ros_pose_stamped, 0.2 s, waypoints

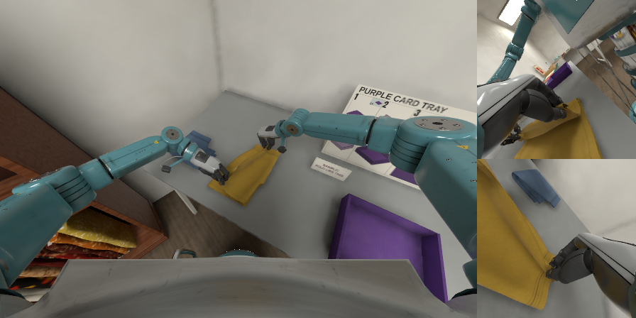R 576 -123 53, 7 -13 -99, 64 77 -6, 0, tips 15 35 125, 21 49 125, 4 48 126. L 392 61 80, -17 -41 -90, 35 83 -44, 0, tips 15 -37 126, 22 -52 126, 3 -50 127. Base. Head 0 55. Camera 124 0 602, 57 0 -82, 0 -100 0
right_pose: {position: {x: 0.5762, y: -0.1235, z: 0.0531}, orientation: {x: 0.339, y: 0.938, z: -0.049, w: 0.053}}
right_gripper: {position: 0.0000}
right_thumb: {thumb_x: 0.0155, thumb_y: 0.0346, thumb_z: 0.1253}
right_index: {index_x: 0.0207, index_y: 0.0489, index_z: 0.1252}
right_middle: {middle_x: 0.0040, middle_y: 0.0484, middle_z: 0.1258}
left_pose: {position: {x: 0.3921, y: 0.0606, z: 0.0801}, orientation: {x: -0.193, y: -0.955, z: 0.222, w: 0.044}}
left_gripper: {position: 0.0000}
left_thumb: {thumb_x: 0.0149, thumb_y: -0.0372, thumb_z: 0.1257}
left_index: {index_x: 0.0223, index_y: -0.0519, index_z: 0.1260}
left_middle: {middle_x: 0.0034, middle_y: -0.0503, middle_z: 0.1269}
base: {forward: 0.0000, left: 0.0000, turn_left: 0.000}
head: {pan: 0.000, tilt: 0.961}

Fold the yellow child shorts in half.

right_pose: {position: {x: 0.5822, y: -0.1135, z: 0.0331}, orientation: {x: 0.342, y: 0.936, z: -0.057, w: 0.056}}
right_thumb: {thumb_x: 0.0176, thumb_y: 0.0589, thumb_z: 0.1164}
right_index: {index_x: 0.0193, index_y: 0.0343, index_z: 0.1186}
right_middle: {middle_x: 0.0047, middle_y: 0.0408, middle_z: 0.1217}
left_pose: {position: {x: 0.4061, y: 0.0826, z: 0.0401}, orientation: {x: -0.192, y: -0.953, z: 0.231, w: 0.047}}
left_thumb: {thumb_x: 0.0174, thumb_y: -0.0630, thumb_z: 0.1158}
left_index: {index_x: 0.0199, index_y: -0.0381, index_z: 0.1202}
left_middle: {middle_x: 0.0047, middle_y: -0.0413, middle_z: 0.1221}
base: {forward: 0.0000, left: 0.0001, turn_left: 0.000}
